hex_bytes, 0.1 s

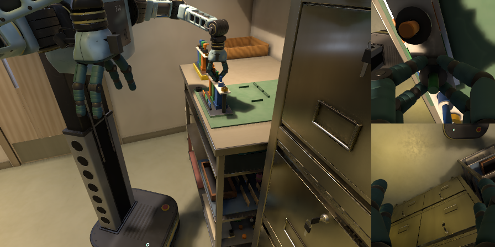R -173 193 441, 0 100 0, 31 0 95, 112, tips 19 -66 131, 19 66 131, -19 66 131, -19 -66 131. L 129 391 1054, -1 100 0, 98 1 -18, 10, tips 20 12 129, 19 -14 130, -19 -11 130, -19 13 130. Base. Camera 1402, -3 52 85, 100 6 0

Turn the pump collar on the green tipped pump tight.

800800800800800800000800800800800800800800800800800800800800800800802800A66FFF800800800800800800800800800800800800800800800
